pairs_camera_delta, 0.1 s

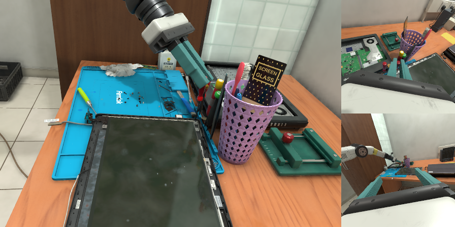R -547 -33 91, 82 -15 55, 55 50 -67, 110. L 68 -70 544, 59 80 3, -51 41 -76, 11. Camera 343, 12 -83 -54

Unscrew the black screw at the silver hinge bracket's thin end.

R: position x=+0 y=+0 z=+0 rotation rx=+0.0 ry=+0.0 rz=-0.1 | L: position x=+0 y=+5 z=+2 rotation rx=+0.2 ry=-1.7 rz=-1.0 grip=-11
